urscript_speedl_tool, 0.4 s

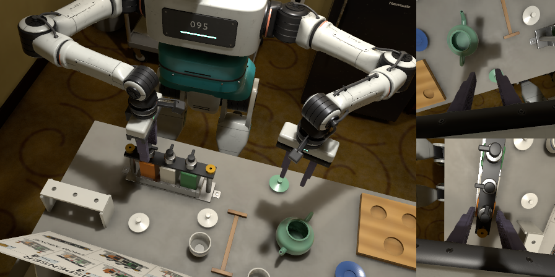R -112 960 660, 0 100 1, -27 1 -96, 48. L 266 928 566, 0 100 0, -90 0 43, 42. Base. Camera 1110, 4 81 59, 100 -5 0

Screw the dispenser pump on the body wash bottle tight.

speedl(in_tool([0.000, 0.000, -0.047, 0.00, 0.00, 0.00]), a=5) # right
rq_move(159) # right
speedl(in_tool([0.000, 0.000, 0.000, 0.00, 0.00, 0.00]), a=5) # left
rq_move(171) # left
set_base([0.000, 0.000, 0.000])
